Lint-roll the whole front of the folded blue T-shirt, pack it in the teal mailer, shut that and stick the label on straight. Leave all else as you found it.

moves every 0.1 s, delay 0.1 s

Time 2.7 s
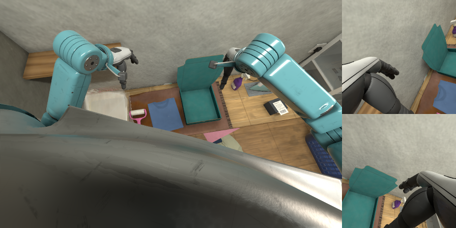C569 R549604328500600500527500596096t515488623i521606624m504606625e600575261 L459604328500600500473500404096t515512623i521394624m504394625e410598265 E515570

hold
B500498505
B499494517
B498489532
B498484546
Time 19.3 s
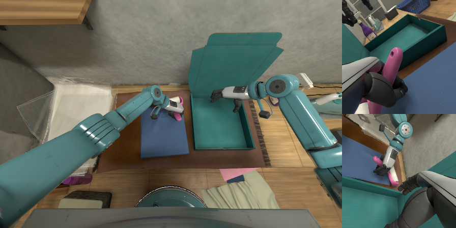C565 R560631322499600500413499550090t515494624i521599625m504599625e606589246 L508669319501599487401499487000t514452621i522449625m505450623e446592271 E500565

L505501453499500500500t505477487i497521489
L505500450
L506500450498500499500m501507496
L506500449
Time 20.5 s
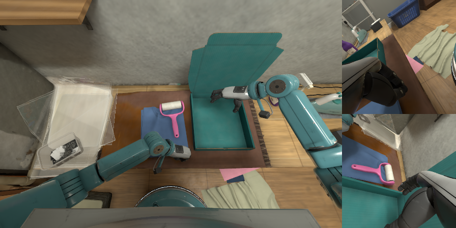C565 R560631323499600500413499550090t515494624i521599625m504599625e606590246 L514669269502599484401499487000t514452621i521449625m505450623e429605241 E500565

L500500500t503488494i499514494m499503499
Lt502496497i500509497m499500500
Lt501503500i499503499m500498501
Lt500506501i498499500m500497501
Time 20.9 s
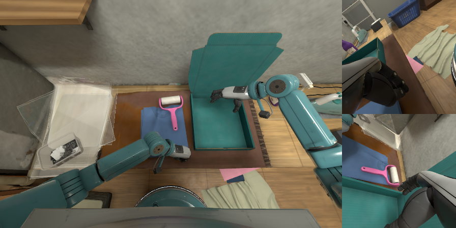C565 R560631323499600500413499550090t515494624i521599625m504599625e606590246 L514669269502599484401500487000t514453621i524450625m503450624e429605241 E500565

Li499500500
Lm500498501
hold
L500498502
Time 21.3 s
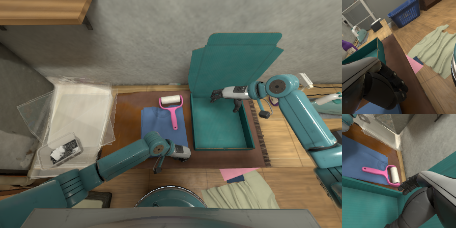C565 R560631323499600500413499550090t515494624i521599625m504599625e606590246 L514669269502599484401499487000t513458622i522449626m503447625e429605241 E500565

L499492507502500500500t501507502i501494502m500494501
L498486515504499500500t501517502i501483502m500485501
L496479527505499500500t500522501i501477500m500485499
L494477538506499501500i500482499m500486499
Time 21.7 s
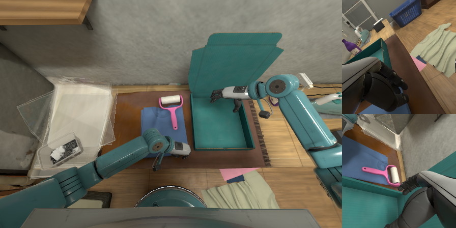C565 R560631322499600501413499550090t515494624i521599625m504599625e606590246 L513664276502599488401500486023t514472624i523435627m503435626e428604244 E500565

L493484545506499501500t500509501i498489499m500491500
L493494549505500501500i498496499
L492499552504500501500
L492499552503500500500t501499500i499501499m501499500
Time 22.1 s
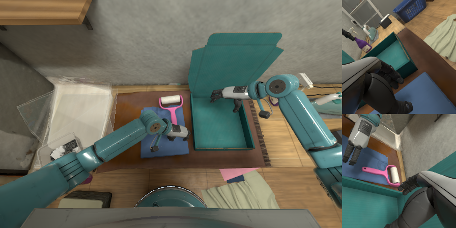C565 R560631323499600500413499550090t515494624i521599625m504599625e606590246 L509659297500600496401500486041t514482624i522425626m503426626e429600255 E500565

L492500551504500500500
L493500551504500500500
L493500550504500501500
L493500547504500501500
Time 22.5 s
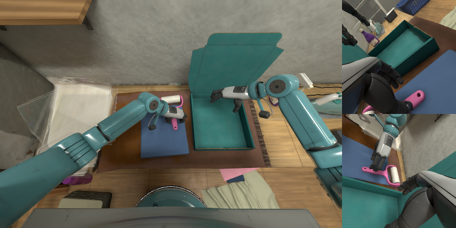C565 R560631323500600500413499550090t515494624i521599625m504599625e606590246 L506660319500600501401500486040t515481624i521426625m504425626e435595267 E500565

L494500537
L496500525502500500500
L498500513502500500500
hold
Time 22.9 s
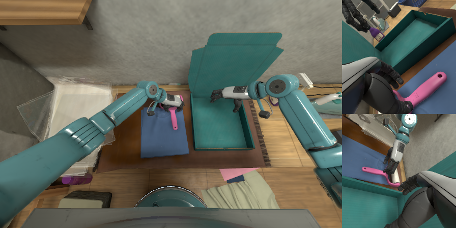C565 R560631322500600500413499550090t515494624i521599625m504599625e606590246 L504660331500600504401500486040t515481624i521426625m504425626e441590274 E500565

hold
hold
L499507501
L499515502
L499520504
